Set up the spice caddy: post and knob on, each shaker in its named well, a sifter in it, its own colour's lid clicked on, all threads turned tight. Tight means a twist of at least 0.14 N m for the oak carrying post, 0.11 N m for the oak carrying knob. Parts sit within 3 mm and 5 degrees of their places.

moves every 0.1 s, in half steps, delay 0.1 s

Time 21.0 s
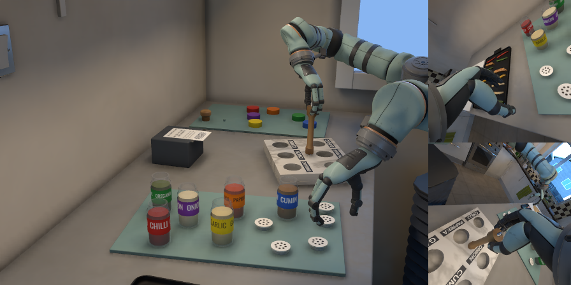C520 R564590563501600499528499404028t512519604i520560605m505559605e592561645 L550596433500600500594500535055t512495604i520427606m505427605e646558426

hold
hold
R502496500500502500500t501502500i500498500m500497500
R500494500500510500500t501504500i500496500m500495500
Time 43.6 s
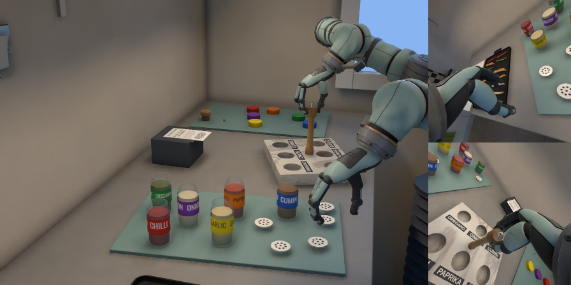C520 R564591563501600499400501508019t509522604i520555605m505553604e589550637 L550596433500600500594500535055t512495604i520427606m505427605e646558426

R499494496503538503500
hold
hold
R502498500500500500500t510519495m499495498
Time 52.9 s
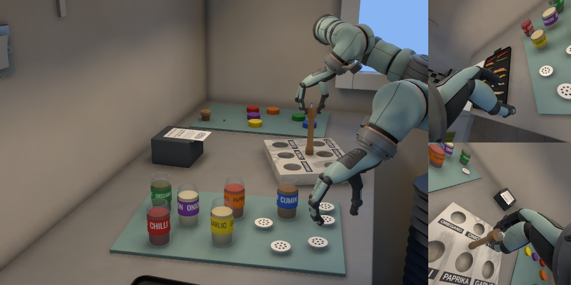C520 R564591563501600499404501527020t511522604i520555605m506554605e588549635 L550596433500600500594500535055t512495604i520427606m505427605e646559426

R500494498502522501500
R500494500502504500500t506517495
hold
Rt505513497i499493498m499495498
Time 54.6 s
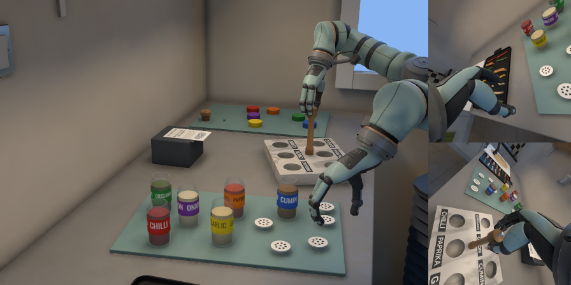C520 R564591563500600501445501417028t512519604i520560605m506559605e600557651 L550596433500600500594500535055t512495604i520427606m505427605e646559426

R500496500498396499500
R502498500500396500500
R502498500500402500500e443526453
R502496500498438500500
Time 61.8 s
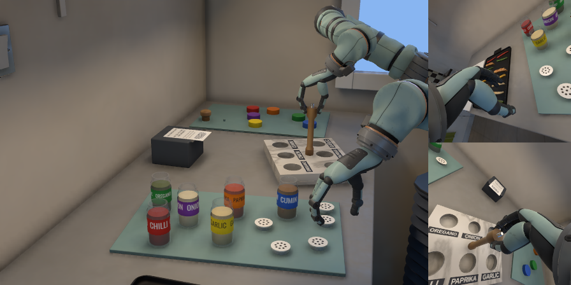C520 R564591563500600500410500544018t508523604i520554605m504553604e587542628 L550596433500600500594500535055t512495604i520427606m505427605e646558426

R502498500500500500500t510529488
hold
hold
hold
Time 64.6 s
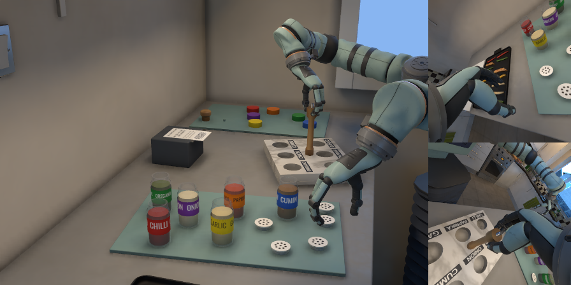C520 R564591563500600499537499407028t512519605i520559605m505559605e589565643 L550596433500600500594500535055t512495604i520427606m505427605e646558426

R502498501500528502500i500495500m500496500
R502498501500570500500t500501500i500498500m500499500e537474532
R502498501500598500500t502512497i499494498m500495498
R504498501500608500500t504523492i498488496m500491496
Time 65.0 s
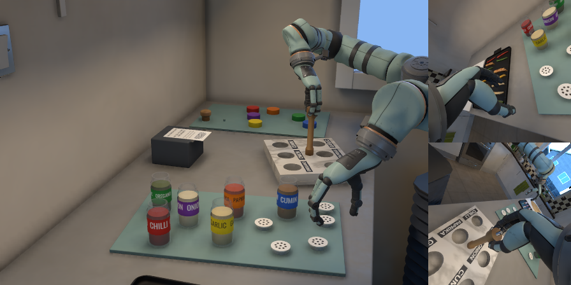C520 R564591563500600500513500401022t511521605i521557606m505555605e594562647 L550596433500600500594500535055t512495604i520427606m505427605e646558426

R504496499500608500500t505530487i497485494m500487494
R503496497498608500500t506529488i497485495m499489495
R503496497499610502500t507529488i497484495m499488495
R503496497500610502500t508529488
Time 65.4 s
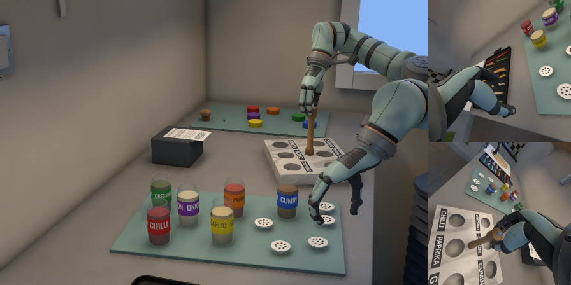C520 R564591563501600500429501429018t509524604i520555605m505553604e600556651 L550596433500600500594500535055t512495604i520427606m505427605e646558426

R501496496500608500500
R500496494500610500500
R500496494500584502500
R499494494501540504500
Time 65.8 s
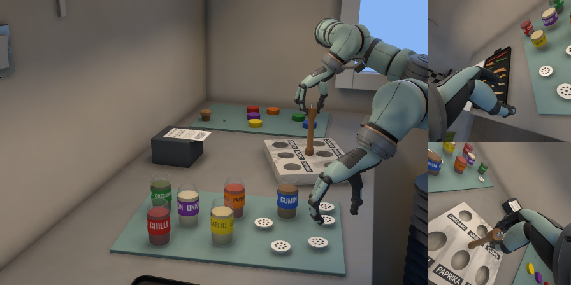C520 R564591563501600499400501502017t509523604i520554605m504552604e591552640 L550596433500600500594500535055t512495604i520427606m505427605e646558426

hold
Rt511528489i499487495m500491496
Rt512527490
R501498498500500500500t512526490i498488496
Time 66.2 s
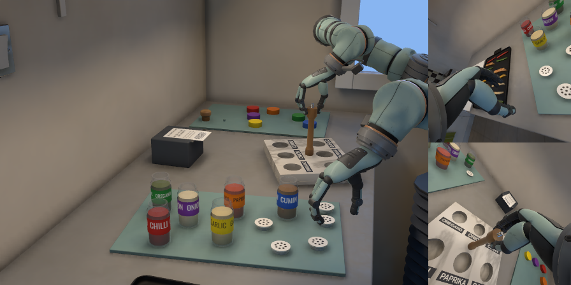C520 R564591563500600499401500512017t508523604i520554605m504552604e589550636 L550596433500600500594500535055t512495604i520427606m505427605e646558426

hold
Ri497487496
hold
Rt506517495i499492497m500495498
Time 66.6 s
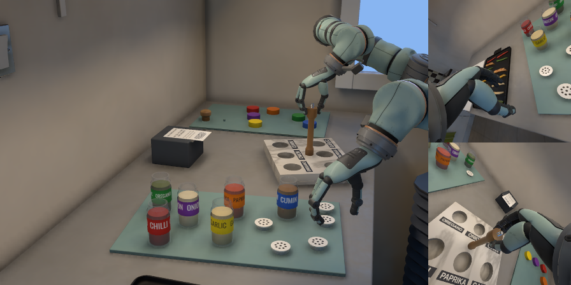C520 R564591564500600499401500512018t510523604i520555606m504552604e589550636 L550596433500600500594500535055t512495604i520427606m505427605e646558426

R499496494t501503500i500498500m500499500
R498496492502498500500t500499500i500501500m500501500
R499496494502496500500t500499500i500502500m500502500
R501496496502480501500t501499500i500503500m500502500
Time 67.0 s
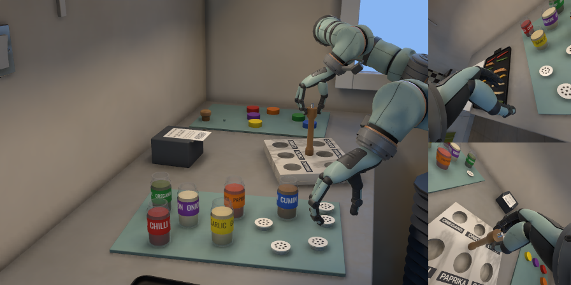C520 R564591563500600499401500511021t508521605i520555606m504553605e588550636 L550596433500600500594500535055t512495604i520427606m505427605e646558426

R502496500500440500500t501499500i500503500m500502500
R502498501500406500500t503498499i500503500m500505500
R503498503500394500500t504499499m501505500
R503496503500390500500t504500499
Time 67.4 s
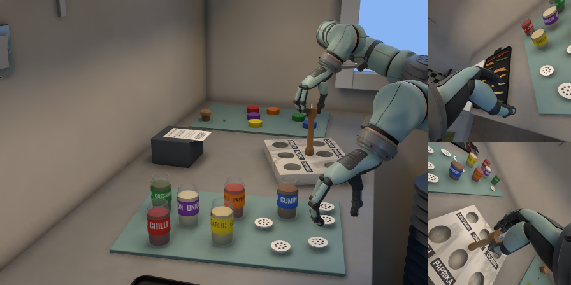C520 R564592562501600501408501462028t510517604i520559606m504557605e593555644 L550596432500600500594500535055t512495604i520427606m505427605e646558426

R500496502498390500500t502501500m501501500
R500496500498390500500
R500496498498390500500
R500496498498392499500
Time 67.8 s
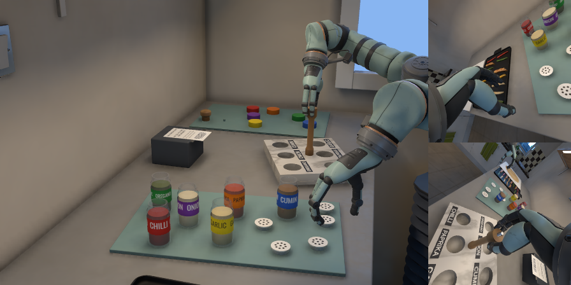C520 R564591563500600501456501410029t513518604i520559606m505560605e600558652 L550596433500600500594500535055t512495604i520427606m505427605e646558426

R500498500500392500500
R502498500500408500500t500501500
R504498499500450500500
hold
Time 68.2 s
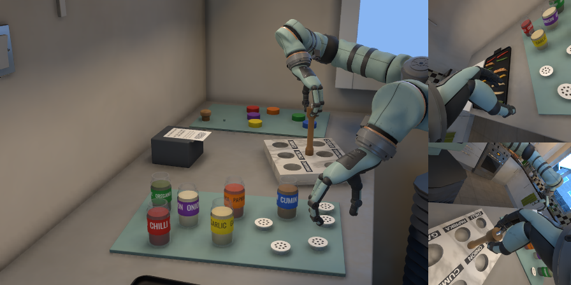C520 R563591563501600500536499407028t513519604i520559606m505559605e590565644 L550596433500600500594500535055t512495604i520427606m505427605e646558426

R504496501500498502500
hold
hold
R502498501500502500500t500504500i500495500m500496500
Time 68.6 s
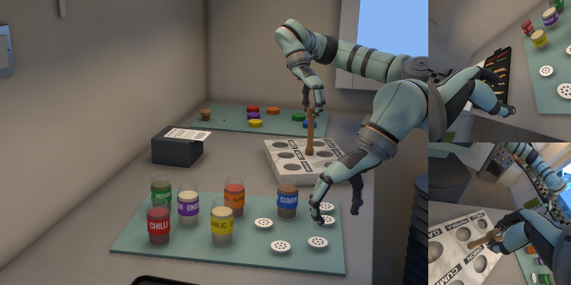C520 R564591563500600500538500408028t513519604i520559606m505559605e589566643 L551596433500600500594500535055t512495604i520427606m505427605e646558426

R502496501500510500500i500494500
R504496501500542500500m500496501
R504496501500574500500t500499500i500500499m500496500e540474535
R502496501500588500500t501504500i500496499m500499500
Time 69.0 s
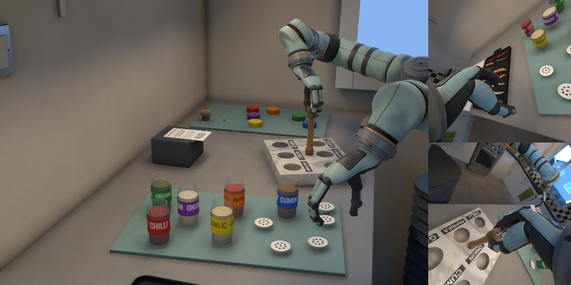C520 R564591563500600500517500401022t512521604i520556606m505556605e592564646 L550596432500600500594500535055t512495604i520427606m505427605e646558426

R502496501500590500500t502516496i499490497m500494497
R502496500500590500500t503526491i498485496m500490495
R502496500498590500500t504529488i497484495m500488494
R502496500498592500500t505529488i497484495m499488495
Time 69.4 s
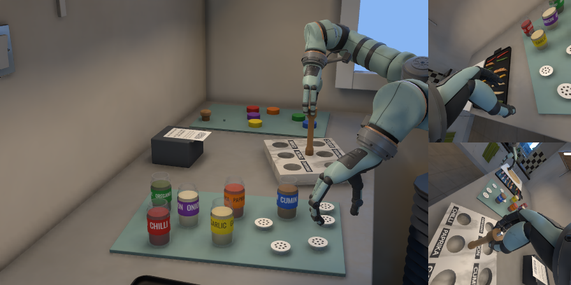C520 R564591563500600501451501413019t511523604i521555605m505554604e600558652 L550596433500600500594500535055t512495604i520427606m505427605e646558426

R502496500500586500500
R501494498500552502500
R500494498500518502500i497483494
hold
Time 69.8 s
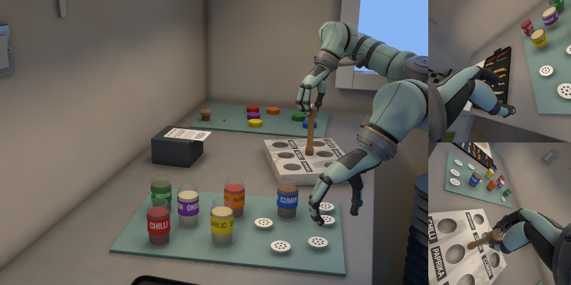C520 R564591563499600500416499446018t511522604i520554606m504553604e598556649 L550596433500600500594500535055t512495604i520427606m505427605e646558426

hold
R501496498500536498500
R502496500500574498500
R501496498502588500500
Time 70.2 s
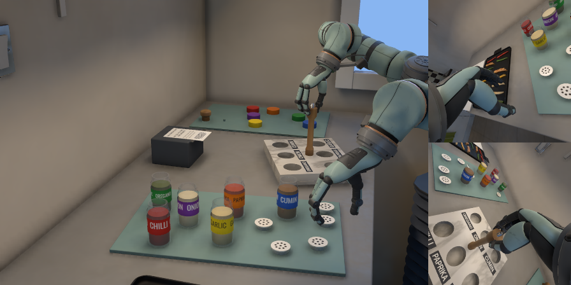C520 R564591563500600499407500464018t511522604i520554606m504553604e596556647 L550596433500600500594500535055t512495604i520427606m505427605e646558426

R501496498502590500500
R501496498502590500500
R501496498502582501500t507530487i498484494e481436424
R500496498502552501500
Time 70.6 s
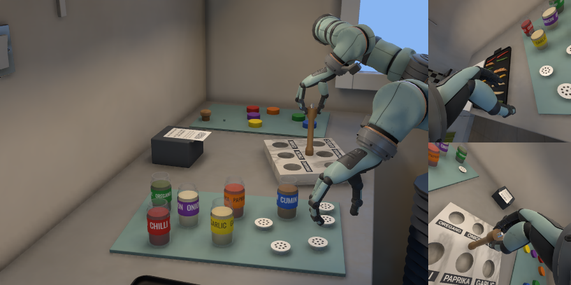C520 R564591563500600499404500529018t510522604i520554605m504553604e587548633 L550596433500600500594500535055t512495604i520427606m505427605e646558426

hold
hold
hold
R500498500500500500500
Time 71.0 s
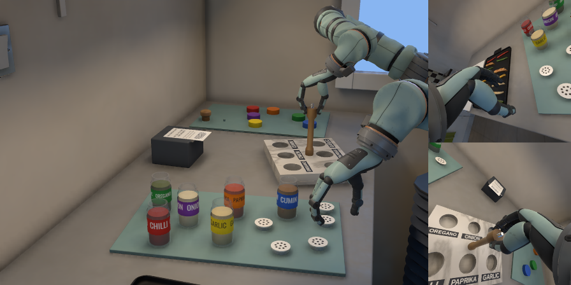C520 R564591563499600500410499544018t510522604i520554605m504553605e587542627 L551596433500600500594500535055t512495604i520427606m505427605e646558426

Rt509530488
hold
hold
R500496498t505519494i498491497m501494497
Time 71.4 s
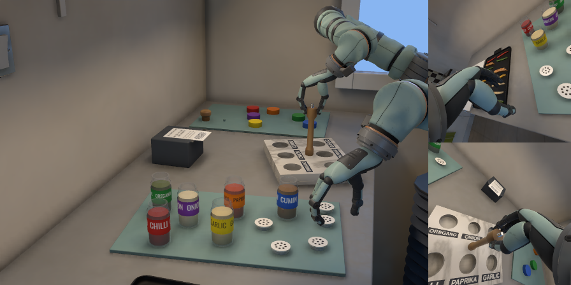C520 R564591563499600500410499544018t510522604i520554605m504553605e587542628 L551596433500600500594500535055t512495604i520427606m505427605e646558426

R500496498501498498500t500503500i500498500m500499500
R500496498501496498500t499499500i500501500m500501500
R501496498501490498500t500499500i500502500m499502500
R501498498500454498500t500499500i500502500m500502500
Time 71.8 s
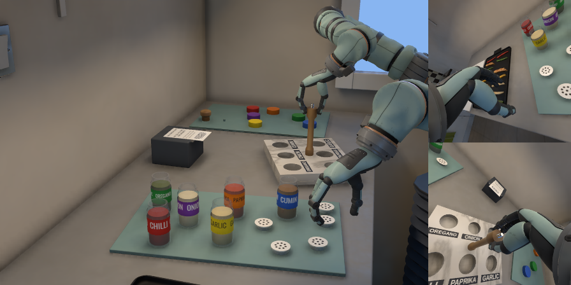C520 R564591563499600500410500543021t510520605i521554606m504554605e587542628 L550596433500600500594500535055t512495604i520427606m505427605e646558426

R502498500500416500500i500503500m500503500
R503496503500398500500t502497500i500504500m501504500
R503496505500394500500t503499499m501504500
R503496503500394500500m501502500
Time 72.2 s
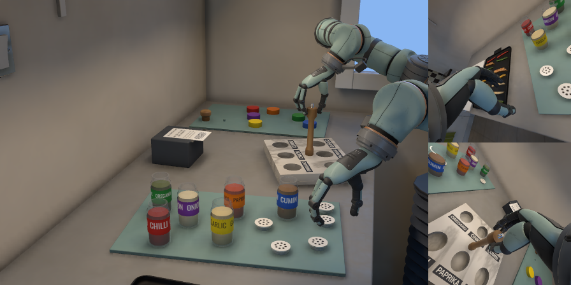C520 R564591563500600500400500491026t510518605i520557606m504557605e591552640 L550596432500600500594500535055t512495604i520427606m505427605e646558426

R502498500500394500500t502501500
R500498498498394500500
R500496500498396499500
R500496500498396499500t500501500
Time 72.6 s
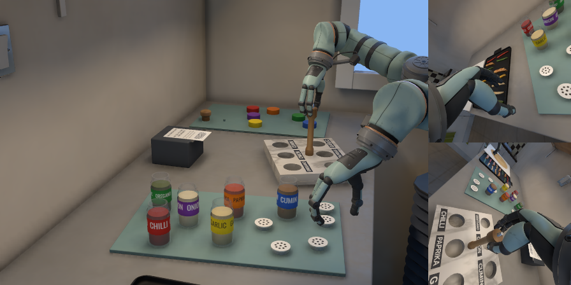C520 R564591563500600501445501417028t513518604i520559606m505559605e600557651 L550596433500600500594500535055t512495604i520427606m505427605e646558426

R502496500498394499500
R502498500500394500500
R502498500500402500500
R502498500500438500500
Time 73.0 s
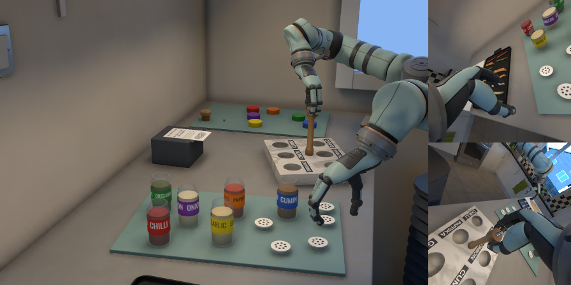C520 R564591563500600500520500402028t513519604i520559606m505559605e594562648 L550596433500600500594500535055t512495604i520427606m505427605e646558426

R504496499
R506496500500496502500
R504496501
hold
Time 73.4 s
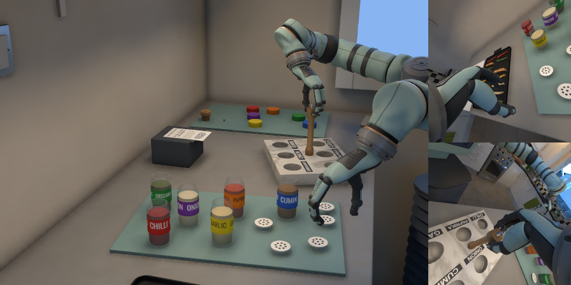C520 R564591563500600500538500407028t513519604i520559606m505559605e590565644 L550596433500600500594500535055t512495604i520427606m505427605e646558426

Rt500503500i500496500m500498500
R501498498500502500500t500505500i500494500m500496500
R502498500500510500500i500494500m500496500e503492503
R502496501500542500500t500499500i499499499m500496500
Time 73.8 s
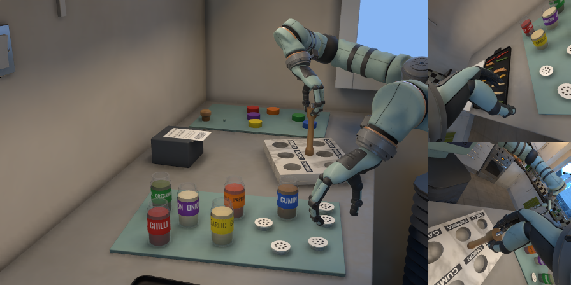C520 R564591563500600500537500407023t513521605i521557606m505557605e590565644 L550596432500600500594500535055t512495604i520427606m505427605e646558426

R502496501500574500500t500499500i499500499m500496500
R502498501500588500500t502511498i498492498m500496499
R502498500500590500500t503523493i498486496m500492496
R502496500500590500500t504530488i498482495m500488494
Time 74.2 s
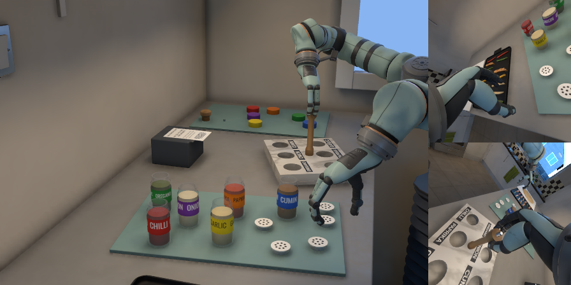C520 R564591563500600500491500400022t512521605i520556605m505554605e597560650 L550596433500600500594500535055t512495604i520427606m505427605e646558426

R502496500498590500500
R502496500498590500500t504529488
R501496498500586502500t505529488i497484494
R501496498500554502500m499488495
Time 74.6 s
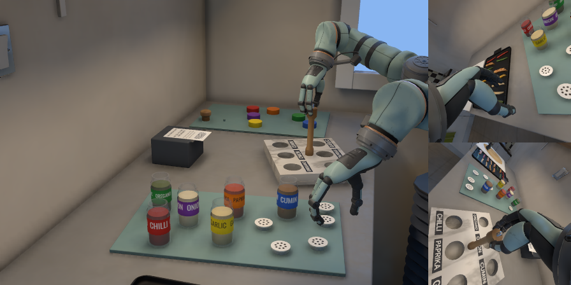C520 R564591563500600500425500434018t509523604i521554606m506553604e600556651 L550596433500600500594500535055t512495604i520427606m505427605e646558426

Rt510529489
R502494500500504500500
Rt513527489i496487495m499490495
Rt513525491m499490496
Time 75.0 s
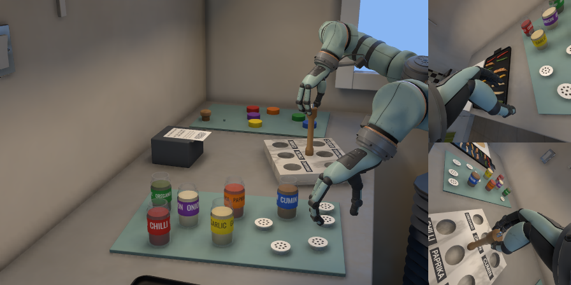C520 R564591563499600499415499447017t506523604i522552605m506553604e598556649 L550596433500600500594500535055t512495604i520427606m505427605e646558426

R501496498502504500500t513523492i497488496m499492496
R501496498502528500500
R501496498500554498500t513524492m500493497
R501496498500568500500
